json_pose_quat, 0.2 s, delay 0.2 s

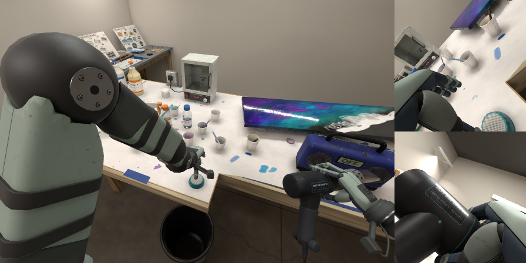R 500 -222 1049, 44 60 -66, 64 31 71, 59, tips 13 5 104, 19 82 106, 3 71 105, -12 68 104. L 505 135 979, 13 -8 -99, -99 -3 -13, 81, tips 13 8 104, 17 -86 105, 3 -87 105, -11 -88 102. Base. Head 18 40. Camera 136 24 1468, 73 24 -65, 31 -95 0
{"right": {"position": [0.500, -0.222, 1.049], "rotation": [0.061, 0.425, 0.807, 0.406], "gripper": 0.059, "thumb": [0.013, 0.005, 0.104], "index": [0.019, 0.082, 0.106], "middle": [0.003, 0.071, 0.105], "ring": [-0.012, 0.068, 0.104]}, "left": {"position": [0.505, 0.135, 0.979], "rotation": [0.018, -0.715, 0.695, -0.073], "gripper": 0.081, "thumb": [0.013, 0.008, 0.104], "index": [0.017, -0.086, 0.105], "middle": [0.003, -0.087, 0.105], "ring": [-0.011, -0.088, 0.102]}, "base": [0.000, 0.000, 0.000], "head": [0.312, 0.698]}

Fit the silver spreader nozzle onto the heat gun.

{"right": {"position": [0.511, -0.273, 1.060], "rotation": [0.048, 0.533, 0.721, 0.441], "gripper": 0.044, "thumb": [0.018, 0.056, 0.086], "index": [0.016, 0.058, 0.108], "middle": [0.004, 0.059, 0.102], "ring": [-0.011, 0.060, 0.103]}, "left": {"position": [0.502, 0.144, 0.967], "rotation": [0.004, -0.770, 0.638, -0.008], "gripper": 0.080, "index": [0.017, -0.088, 0.105], "ring": [-0.011, -0.087, 0.102]}}
